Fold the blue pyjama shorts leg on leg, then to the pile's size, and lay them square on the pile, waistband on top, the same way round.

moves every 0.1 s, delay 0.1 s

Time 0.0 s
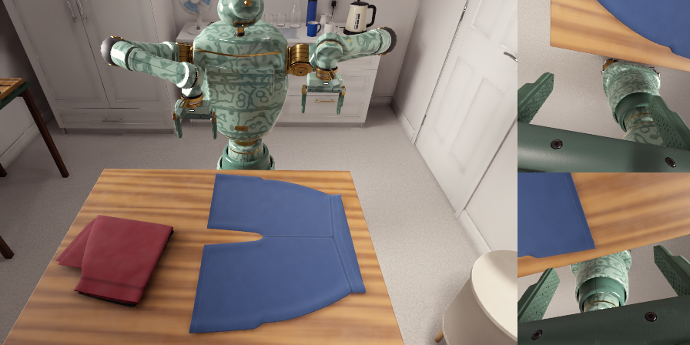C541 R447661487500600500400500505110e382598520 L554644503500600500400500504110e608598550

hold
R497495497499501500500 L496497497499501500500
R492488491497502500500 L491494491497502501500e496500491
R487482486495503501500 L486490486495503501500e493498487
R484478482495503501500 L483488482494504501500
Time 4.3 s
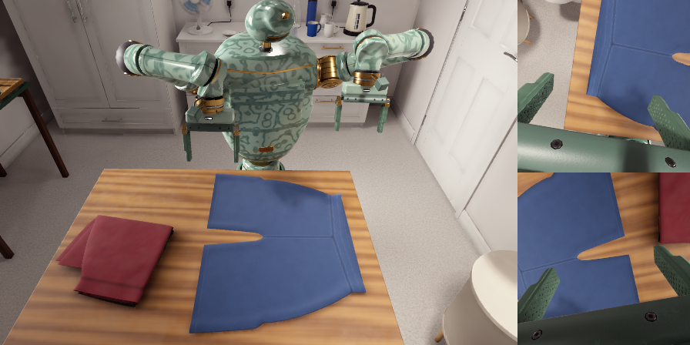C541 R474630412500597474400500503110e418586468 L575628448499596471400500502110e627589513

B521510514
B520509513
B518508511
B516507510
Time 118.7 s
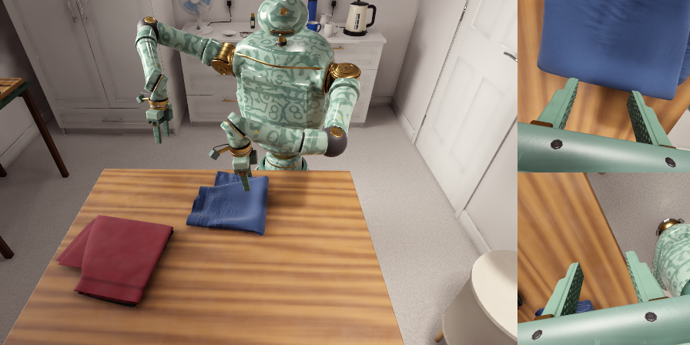C541 R406681512494599487523514596051e392601585 L493685454515599498512500599058e556643456

L505502493503517502500e508504498
L505503493502517502500
L505502492502517502500
L505502493502518502500e507506500
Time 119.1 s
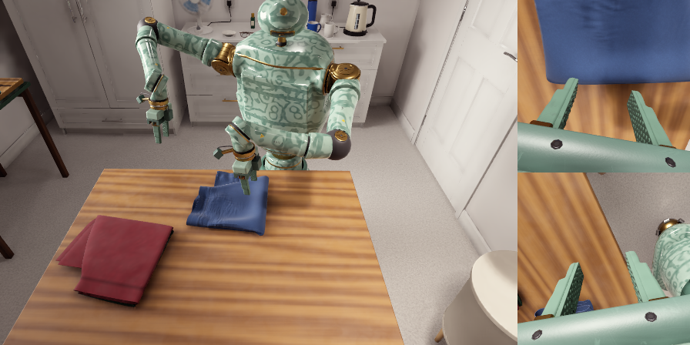C541 R406681512494599487523514596051e392601585 L495686450512599499537496593058e559646456

L504502494501518502500e508504500
L504502494501518503500e507505500
L504503493501517503500e507510502
L504503493500517503500
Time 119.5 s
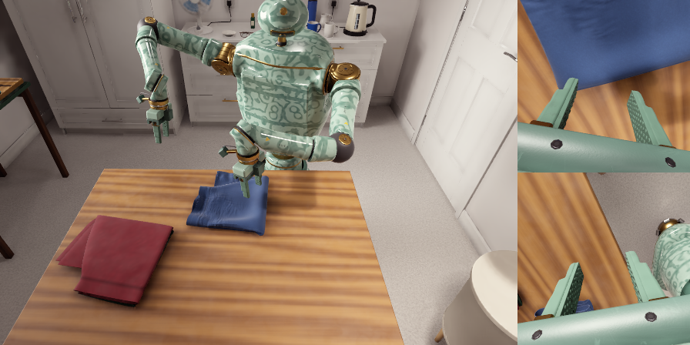C541 R406681512494599487523514596051e392601585 L497687448510600499558495581058e562647456

L504503494500518502500
L504503495500517502500e507505500
L503502494500517503500e507505500
L503502494500517503500
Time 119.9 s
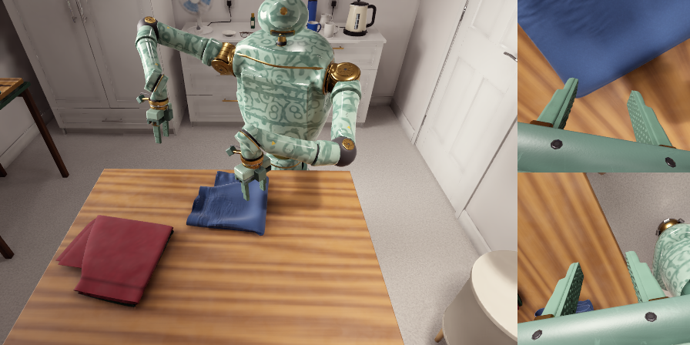C541 R406681512494599487523514596051e392601585 L498689445505600498579497561058e565652457

L503503494500517503500
L503503495500516503500
L503503495500516503500
L503503495500516503500
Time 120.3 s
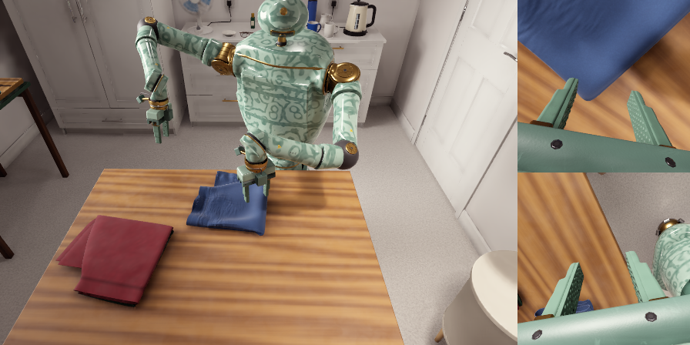C541 R406681512494599487523514596051e392601585 L500690442500600498592500539058e567657458

L503502495500516502500
L503502495500515502500e505503501
L502502495500514502500e505503501
L502503495500514502500e503506502
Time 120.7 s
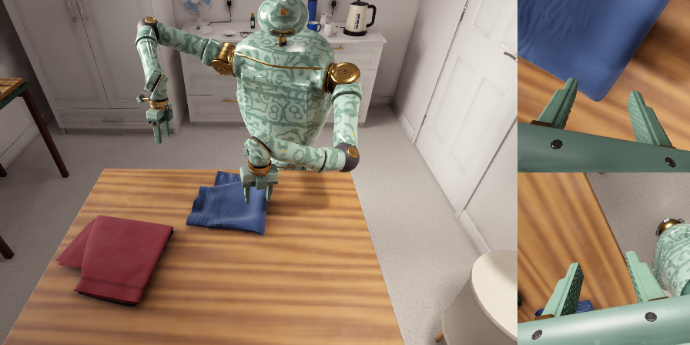C541 R406681512494599487523514596051e392601585 L501691440497600499599503516058e569659459

L502503496500514502500
L502502496500513502500
L502502496500512502500
L502501498500508502500
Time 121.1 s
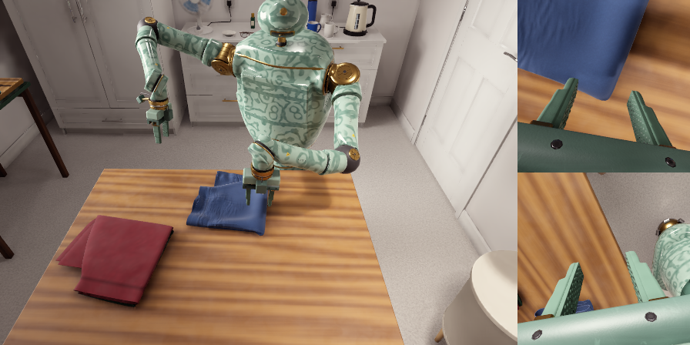C541 R406681512494599487523514596051e392601585 L501693438494600500600506495058e569662460

L501500500
hold
hold
hold
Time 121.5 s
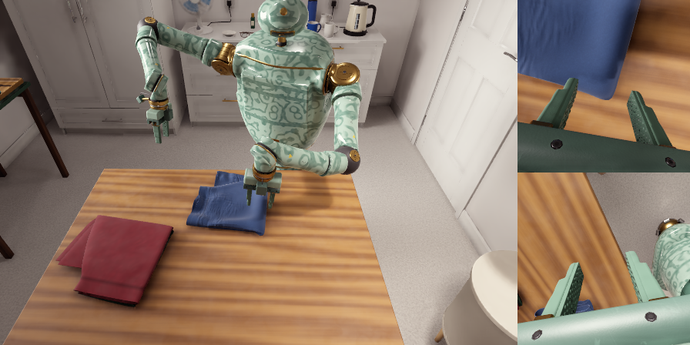C541 R406681512494599487523514596051e392601585 L502693438493600501599507491058e570663461

R501499500500501499500
R502499501499502498500
R504499501498505495500e500501506
R507498500497508492500e500501509
R509497499495511490500e501502510
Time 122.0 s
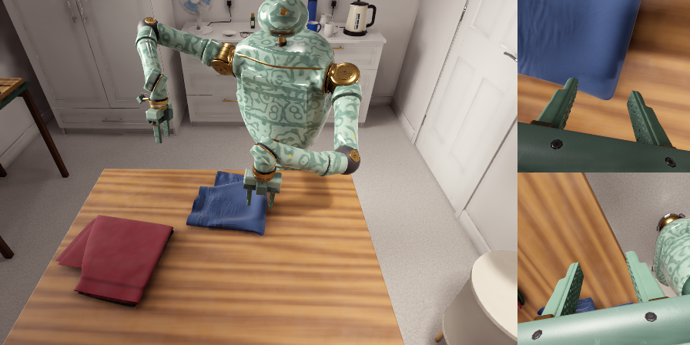C541 R407680512498599485529514595051e392601587 L502693438493600501599507491058e570663461

R511496498494513487500e500506515
R514494496494515484500e500507514 L500499500
R516492494493518480500e500510516
R518488490491521477500e500514519
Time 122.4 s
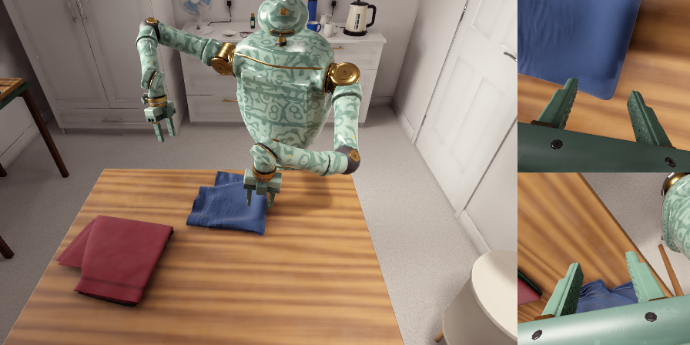C541 R412678511515596476551513585051e392604594 L502693438493600501599507491058e570663461

R519484486490523474500e500516520
R520479483490524471500e501516517
R519474479491525467500e500521516
R517469475491526463500e499527514
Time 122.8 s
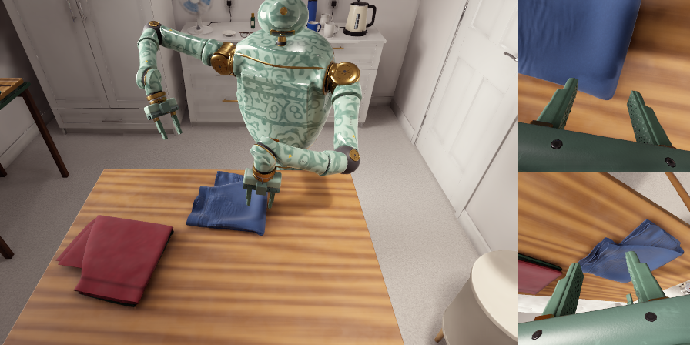C541 R420671505539579453580496560051e392612601 L502693438493600501599507491058e570663461

R513464473491527460500e500528511
R509460472492526457500
R505458469494526453500
R499457468496524450500e499534497
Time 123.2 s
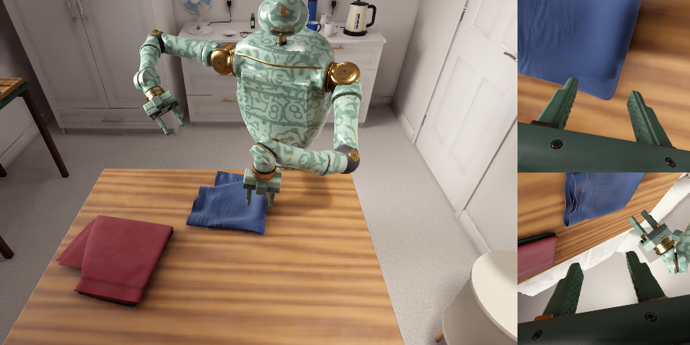C541 R425655493553542427581449529051e391624605 L502693438493600501599507491058e570663461

R496459468498522448500e498535491
R494463468501519446500e497532484
R495470467505515445500e496528478
R496479466509512445500e496526472
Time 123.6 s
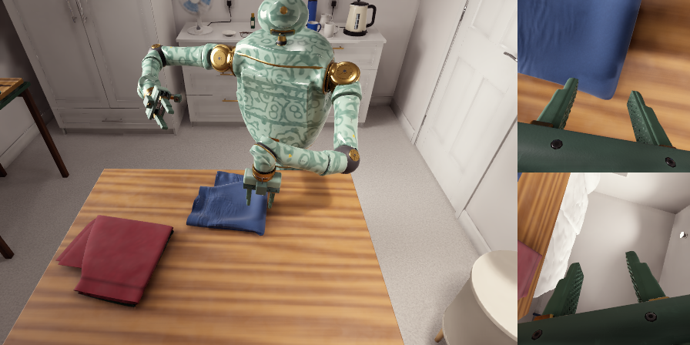C541 R424639479545503410526404510051e390637598 L502693438493600501599507491058e570663461

R502487465513509447500
R510496465517506448500
R520504466521504451500e498510460
R529512468525501455500
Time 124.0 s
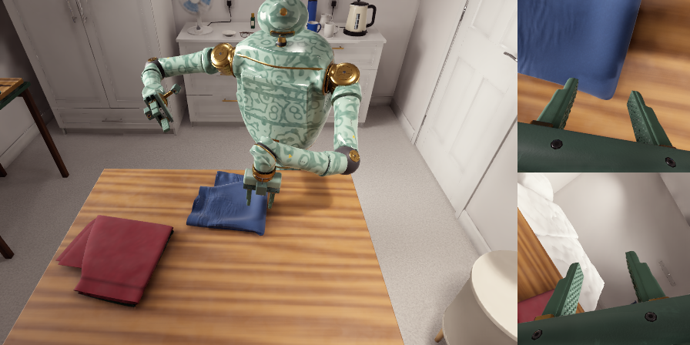C541 R426635463530494405449414489051e389644583 L502693438493600501599507491058e570663461

R539520473529499461500
R546524480532498466500e501488456
R551528488535498472500e502480457
R551531498536499478500e504475459
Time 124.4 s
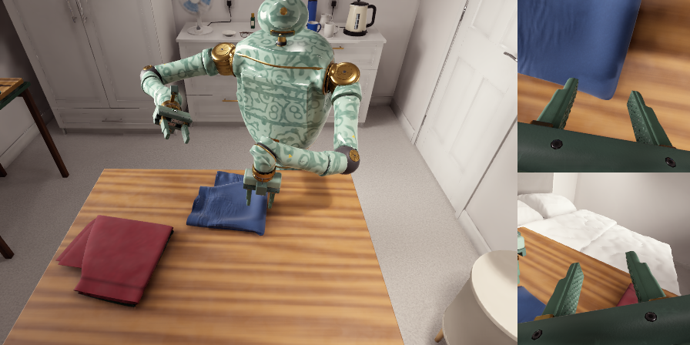C541 R441643453533514407416460464051e389642568 L502693438493600501599507491058e570663461

R547533507537500484500e506471462
R541533515537502490500e508467465
R533532523537503496500e510464468
R524531529535505500500e512463472
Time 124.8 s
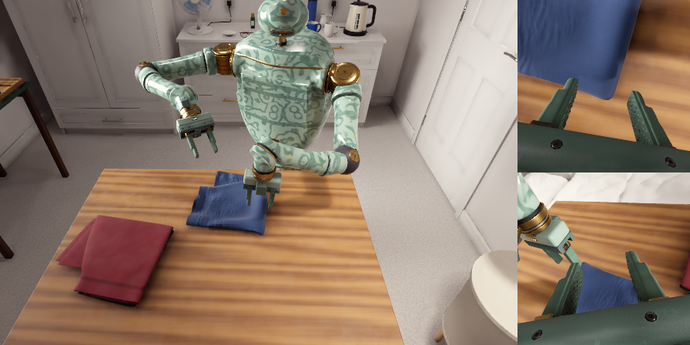C541 R463658456540557428410509457051e393627548 L502693438493600501599507491058e570663461

R514527532533507504500e513461477
R505523534531509507500e514462481
R498518535528510509500e515463485
R493513534524510510500e515464489
